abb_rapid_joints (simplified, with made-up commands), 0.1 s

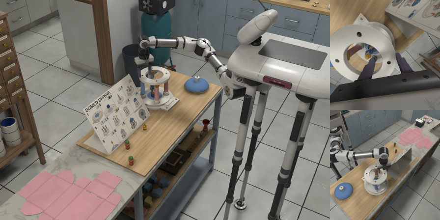R joints 35 105 -85 77 -76 98 -104, 824 50 229, 0 0 -100, 54 84 0, 59. Torso joints 666. Base. Camera -306 1683 1477, 41 -68 -61, -86 -52 0
MoveAbsJ [35.4,105.4,-85.3,77.5,-75.8,97.7,-103.9], v10, fine, tool0;
g_MoveTo 58.5;
Set_torso [666.3];
Set_base [0.0,0.0,0.0];

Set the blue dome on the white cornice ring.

MoveAbsJ [44.2,106.6,-82.3,84.8,-73.9,98.8,-105.1], v400, fine, tool0;
g_MoveTo 52.8;
Set_base [0.0,0.1,0.0];
